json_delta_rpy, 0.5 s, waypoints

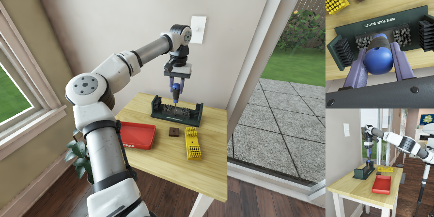R 753 -214 191, -1 0 -100, 53 85 0, 33. Base. Head -14 38. Camera 253 -21 504, 76 -19 -62, -25 -97 0

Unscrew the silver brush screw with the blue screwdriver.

{"arm": {"position": {"x": 15.1, "y": -9.1, "z": -2.3}, "rotation": {"roll": -0.2, "pitch": -0.9, "yaw": 0.0}, "grip": 0.28}, "base": {"forward": 0.0, "left": -0.1, "turn_left": 0.0}, "head": {"pan": 0.1, "tilt": 0.0}}
